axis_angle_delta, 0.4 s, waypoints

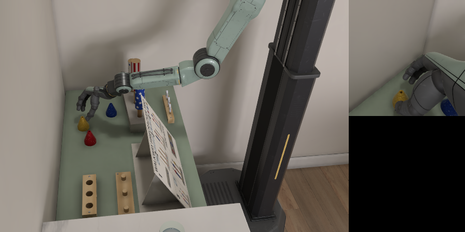R 725 -136 86, 47 18 -87, 36 -93 0, 56, tips 20 19 149, 31 94 150, 8 94 150, -13 49 79. Base. Camera 645 1286 1195, -17 -76 -63, -98 18 5

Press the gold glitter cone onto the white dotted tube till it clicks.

position: 0.3 0.1 -0.7; rotation: 0.45 0.27 0.85 0.1; gripper: 5.7; thumb: 0.0 0.0 0.0; index: 0.0 0.0 0.0; ring: -0.1 0.0 -0.1
base: 0.0 0.0 0.0
